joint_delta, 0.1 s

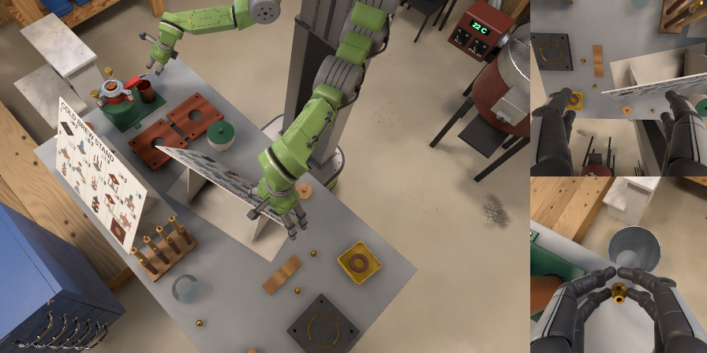R joints 39 -31 35 78 150 68 -83, 339 -460 46, 22 -39 -89, -87 -49 0, 0, tips 19 -10 143, 18 6 141, -18 18 145, -18 -18 145. L joints 18 -9 84 37 120 148 -167, 503 332 313, 0 0 -100, 0 -100 0, 126, tips 18 74 147, 18 -74 147, -18 -74 147, -18 74 147. Torso joints 829. Base. Camera 764 528 1188, -32 -29 -90, -71 70 3

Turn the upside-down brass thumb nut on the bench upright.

R463468454535446363642501t500500499i500500500m500487495r500513495 L500499500501500500500500 B500500500
